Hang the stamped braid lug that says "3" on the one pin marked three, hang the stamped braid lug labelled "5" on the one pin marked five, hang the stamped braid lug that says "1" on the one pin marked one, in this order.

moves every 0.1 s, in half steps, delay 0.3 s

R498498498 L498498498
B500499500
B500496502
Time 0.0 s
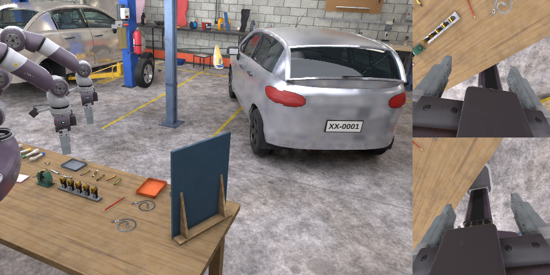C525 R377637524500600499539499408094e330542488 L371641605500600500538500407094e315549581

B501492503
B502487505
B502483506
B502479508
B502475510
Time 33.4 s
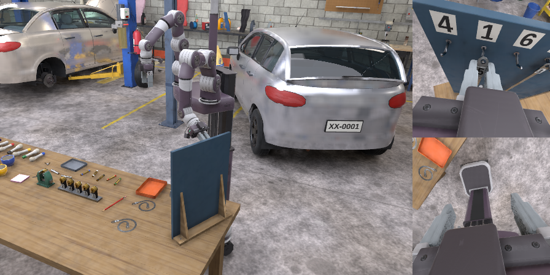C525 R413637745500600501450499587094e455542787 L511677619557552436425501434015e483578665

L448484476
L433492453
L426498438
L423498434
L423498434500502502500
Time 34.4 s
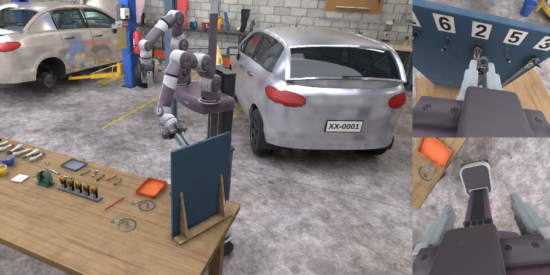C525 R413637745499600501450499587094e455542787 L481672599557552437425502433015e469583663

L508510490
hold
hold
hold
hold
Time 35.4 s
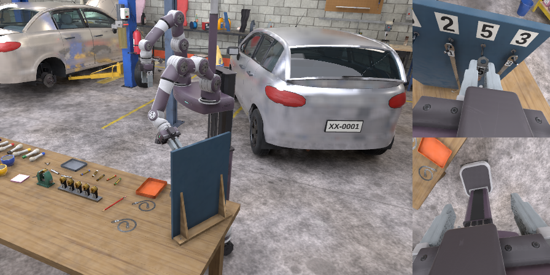C525 R413637745500600501450499587094e455542787 L477674593557552436425501434015e468587660

L506502499
L511506494
L511508494498500498500
L511510494495500497500
L511510494490500492500
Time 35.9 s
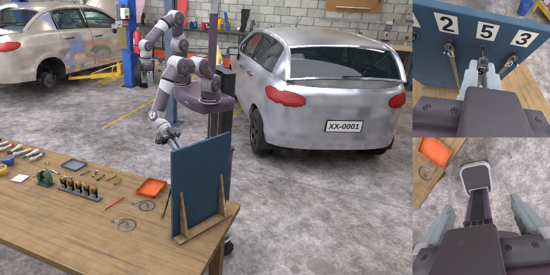C525 R413637745500600501450499587094e455542787 L477675592557552436425501434015e468587660

L511508492483500485500
L511504492477500480500
L511502492473500479500
L512500491473500477500
L512498491475502479500
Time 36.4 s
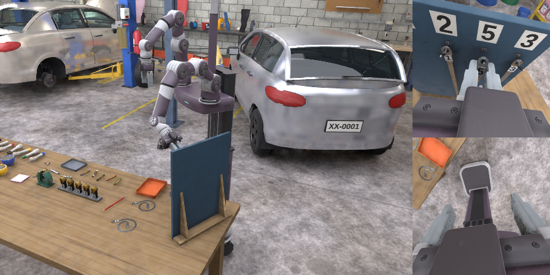C525 R413637745499600501450499587094e455542787 L481678589561541432425501434015e466596657

L509496494480502482500
L507496496485500487500
L504498499491500494500
hold
hold
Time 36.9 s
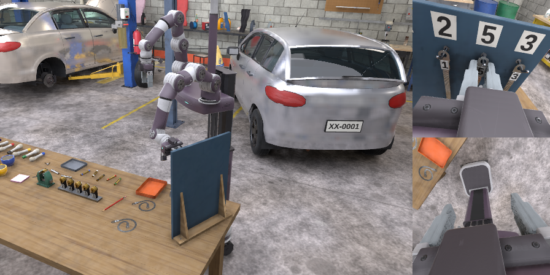C525 R413637745500600501450499587094e455542787 L483679586565516426425501434015e465608655

hold
L501496504
hold
hold
hold
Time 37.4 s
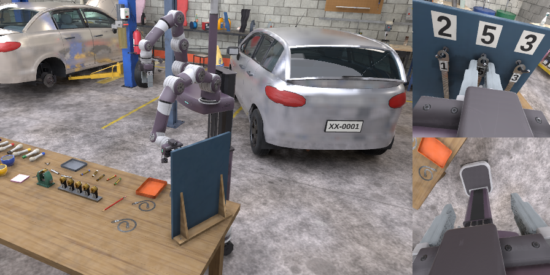C525 R413637745500600501450499587094e455542787 L483679586566512426425500434015e464611655

L501498504500500500519
hold
hold
hold
L499498504
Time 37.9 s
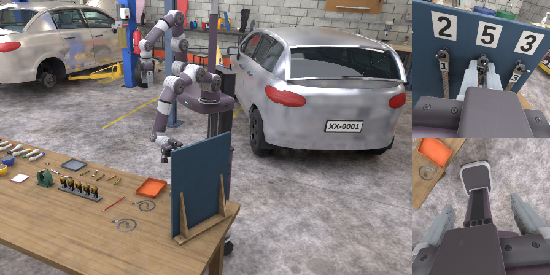C525 R413637745500600501450499587094e455542787 L483679586566512426425501434015e464610655

L491498514
L478498531
L468498552
L471498565
L506498570500500498500
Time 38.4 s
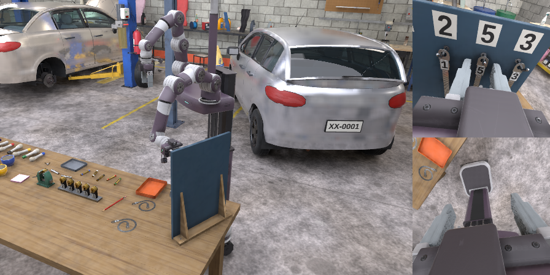C525 R413637745500600501450499587094e455542787 L482679588566512426425501434034e462610656

L546498562
L563498530498498498500
L560500494
L550500473
L538500468
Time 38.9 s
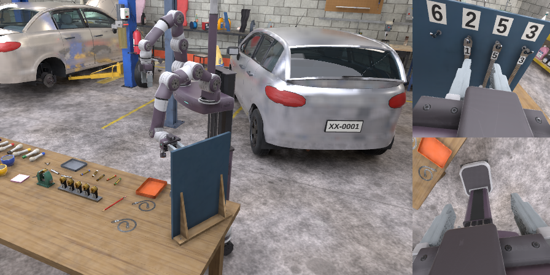C525 R413637745500600501450499587094e455542787 L481679602565511425424501434034e459607662

L527498474
L521496481
hold
L504498501
hold
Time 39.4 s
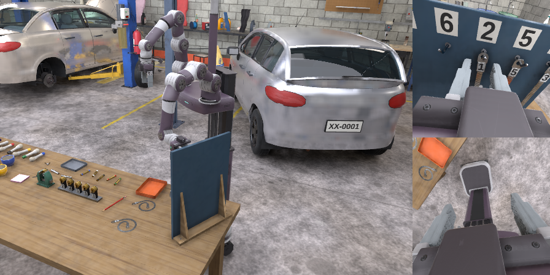C525 R413637745500600501450499587094e455542787 L493679596566510426425501434034e466607656

hold
L500496502500500500466
hold
hold
hold
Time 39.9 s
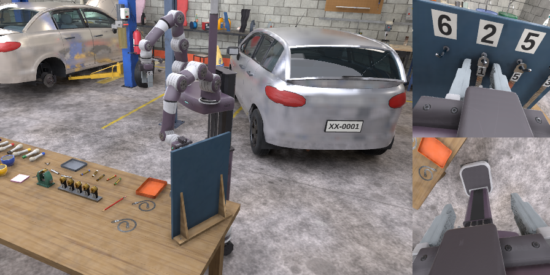C525 R413637745500600501450499587094e455542787 L494679595566510426425501434034e468607655

L501498504
L499498506503500504500
L496498509510500508500
L494498511517500515500
L493496514521500520500
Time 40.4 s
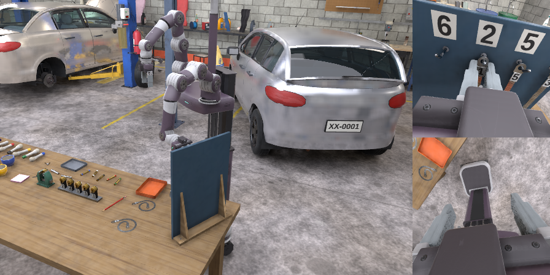C525 R413637745500600501450499587094e455542787 L494679595566510426425501434015e468607655

L491496514523500522500
L491496514525500521500
L491492514525500521500
L491490514523500520500
L492488512515500513500
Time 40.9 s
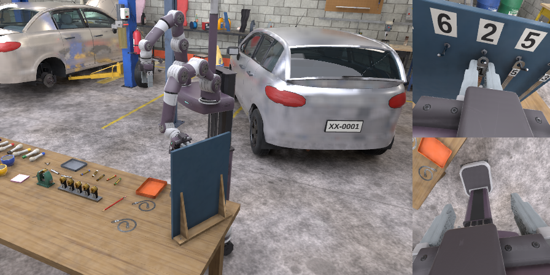C525 R413637745500600501450499587094e455542787 L492679598562534429425501434015e470593659

L494486511510498508500
L491482514
L492478518
L500476529
L514476540
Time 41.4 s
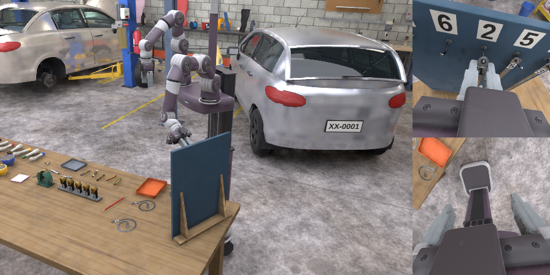C525 R413637745500600501450499587094e455542787 L490677600557551436425501434015e473584661

L542484553
L566494562
L575498566
L572498563
L556502545
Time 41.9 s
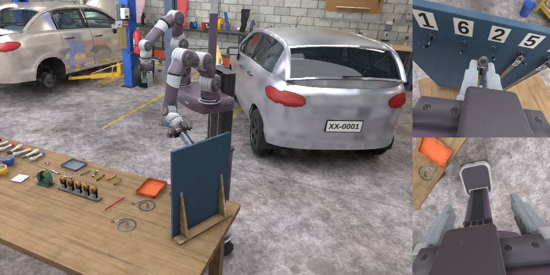C525 R413637745500600501450499587094e455542787 L492672609556552436425500434015e474577666

L540506526
L526510509
L516512497
hold
L502500500
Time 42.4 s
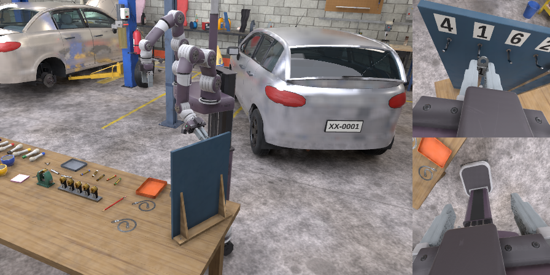C525 R413637745500600501450499587094e455542787 L508672622557552436425500434015e481574669

L501498504
hold
hold
hold
hold
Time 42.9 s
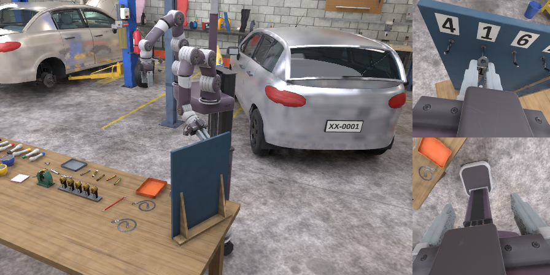C525 R413637745500600501450499587094e455542787 L510674621557552436425501434015e482576667

hold
hold
hold
hold
hold
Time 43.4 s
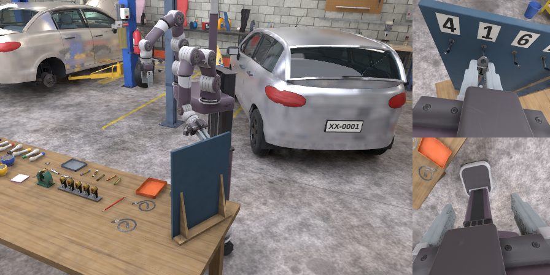C525 R413637745500600501450499587094e455542787 L510674621557552436425501434015e482576667

L504504497
L509512492
L511512492
L509510494498502498500
L509510494490502492500
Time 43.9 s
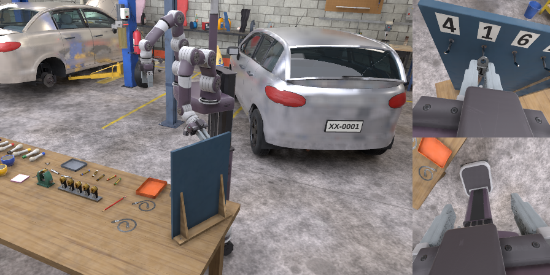C525 R413637745500600501450499587094e455542787 L510675621557552436425501434015e482576667

L511510492480500484500
L510504490476500481500
L510500490475500479500
L512500491475500477500
L512498491475500479500
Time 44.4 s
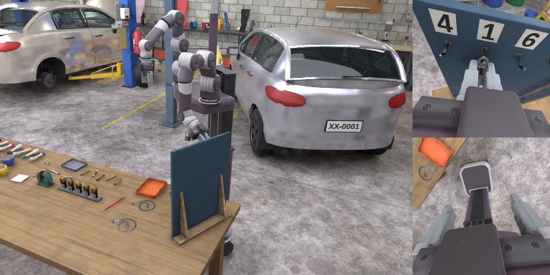C525 R413637745499600501450499587094e455542787 L513679618560541432425501434015e480588661

L509498494480502484500
L508498498485502489500
L504498501492500493500
L502498502497500496500
hold
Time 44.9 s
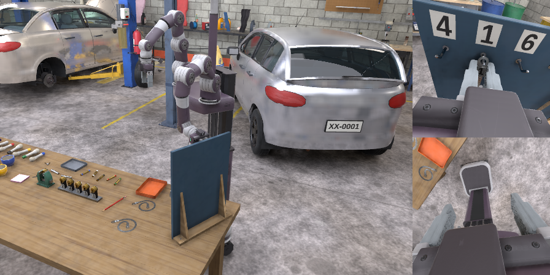C525 R413637745500600501450499587094e455542787 L515679615565517426425501434015e477600658

hold
hold
hold
hold
hold
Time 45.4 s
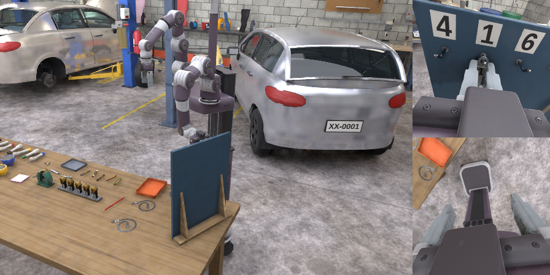C525 R413637745500600501450499587094e455542787 L516679614565512425425501434015e477603657

L501498504500500500519
hold
hold
hold
L499498506
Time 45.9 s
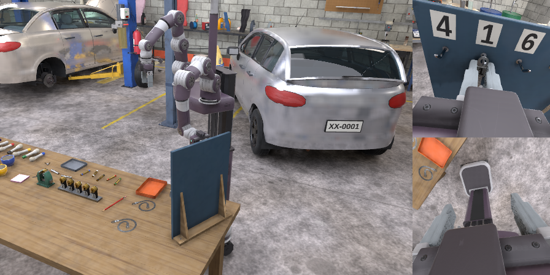C525 R413637745500600501450499587094e455542787 L516679614565512425425501434027e477603657

L488498519
L472498534498500500540
L456498554498500500540
L445498569500500500540
L440498576500500500513e426498564
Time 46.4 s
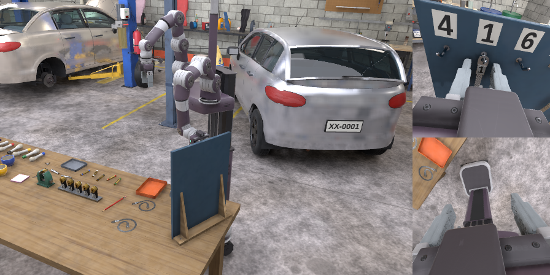C525 R413637745499600501450499587094e455542787 L515679616565512425425501434034e475603658

L443498571
L458500554500498500500
L473500536
L490500519
hold
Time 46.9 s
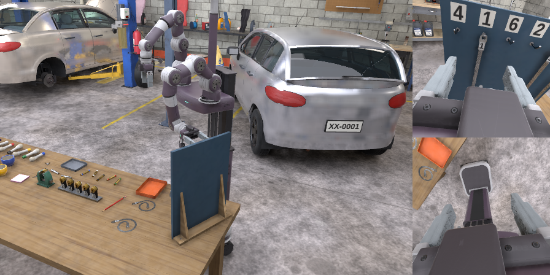C525 R413637745499600501450499587094e454542786 L500679632565511425424501435080e458604673

hold
hold
L500498502
hold
hold
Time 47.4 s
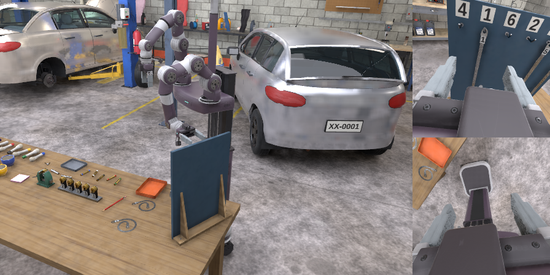C525 R413637745500600501450499587094e454542786 L496679637565512425425501434080e454604678

hold
L502498502
hold
hold
hold
hold
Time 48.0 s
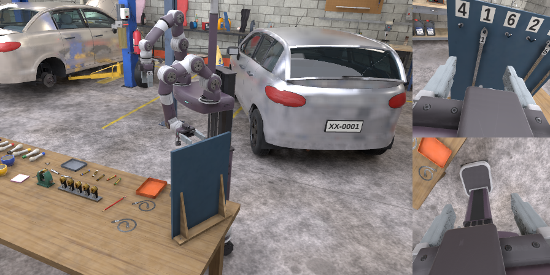C525 R413637745500600501450499587094e454542786 L496679637565512425425501434080e454604678

hold
hold
hold
hold
hold
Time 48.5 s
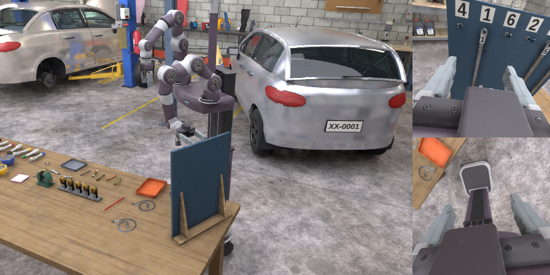C525 R413637745500600501450499587094e454542786 L496679637565512425425501434080e454604678

hold
hold
hold
hold
hold
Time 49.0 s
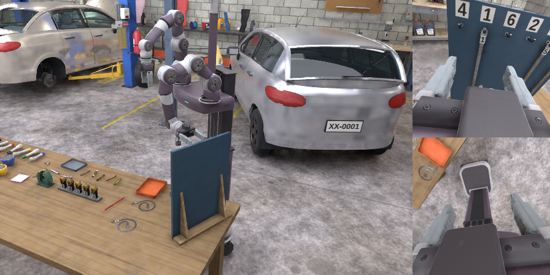C525 R413637745500600501450499587094e454542786 L496679637565512425425501434080e454604678

done
